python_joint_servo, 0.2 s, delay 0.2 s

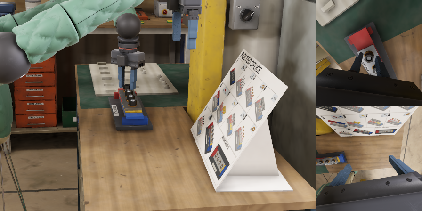R joints 162 73 -134 87 -74 116 -170, 604 -713 332, 0 0 -100, 0 -100 0, 110. L joints 113 6 -96 104 -69 81 138, 568 -238 83, 0 0 -100, 68 -73 0, 36. Torso joints 478. Camera 164 -1978 581, 27 91 -30, 96 -28 3
right.servo_j([2.820, 1.271, -2.336, 1.520, -1.284, 2.030, -2.959])
right.gripper.move(0.110)
left.servo_j([1.971, 0.112, -1.671, 1.821, -1.199, 1.419, 2.411])
left.gripper.move(0.036)
torso.move(0.478)

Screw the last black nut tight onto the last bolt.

left.servo_j([1.975, 0.112, -1.674, 1.825, -1.202, 1.418, 2.429])
left.gripper.move(0.000)
